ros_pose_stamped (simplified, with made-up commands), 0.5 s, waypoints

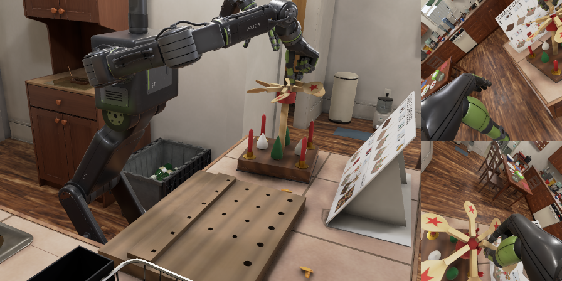R 556 22 283, 0 0 -100, 47 88 0, 1, tips 15 35 124, 16 57 125, 7 45 62, -10 43 56, -22 42 51. L 340 341 321, 0 0 -100, -100 0 0, 96, tips 15 12 123, 21 -106 124, 4 -106 125, -13 -107 122, -28 -104 102. Base. Camera 813 -1186 563, -37 85 -37, 91 41 3
right_pose: {position: {x: 0.5556, y: 0.0216, z: 0.2830}, orientation: {x: -0.242, y: -0.970, z: 0.001, w: 0.002}}
right_gripper: {position: 0.0011}
right_thumb: {thumb_x: 0.0150, thumb_y: 0.0348, thumb_z: 0.1240}
right_index: {index_x: 0.0160, index_y: 0.0566, index_z: 0.1249}
right_middle: {middle_x: 0.0068, middle_y: 0.0451, middle_z: 0.0623}
right_ring: {ring_x: -0.0097, ring_y: 0.0427, ring_z: 0.0558}
right_little: {little_x: -0.0221, little_y: 0.0418, little_z: 0.0510}
left_pose: {position: {x: 0.3401, y: 0.3407, z: 0.3206}, orientation: {x: 0.708, y: -0.707, z: -0.001, w: 0.001}}
left_gripper: {position: 0.0960}
left_thumb: {thumb_x: 0.0150, thumb_y: 0.0120, thumb_z: 0.1231}
left_index: {index_x: 0.0211, index_y: -0.1057, index_z: 0.1242}
left_middle: {middle_x: 0.0040, middle_y: -0.1062, middle_z: 0.1253}
left_ring: {ring_x: -0.0125, ring_y: -0.1069, ring_z: 0.1215}
left_little: {little_x: -0.0281, little_y: -0.1044, little_z: 0.1022}
base: {forward: 0.0000, left: 0.0000, turn_left: 0.000}

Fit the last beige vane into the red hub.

right_pose: {position: {x: 0.5546, y: 0.0190, z: 0.2770}, orientation: {x: -0.245, y: -0.970, z: 0.001, w: -0.001}}
right_gripper: {position: 0.0000}
right_thumb: {thumb_x: 0.0167, thumb_y: 0.0466, thumb_z: 0.1201}
right_index: {index_x: 0.0179, index_y: 0.0447, index_z: 0.1206}
right_middle: {middle_x: 0.0068, middle_y: 0.0451, middle_z: 0.0621}
right_ring: {ring_x: -0.0099, ring_y: 0.0422, ring_z: 0.0563}
right_little: {little_x: -0.0215, little_y: 0.0409, little_z: 0.0517}
left_pose: {position: {x: 0.3401, y: 0.3399, z: 0.3205}, orientation: {x: 0.708, y: -0.707, z: -0.001, w: 0.001}}
base: {forward: -0.0003, left: -0.0002, turn_left: 0.000}
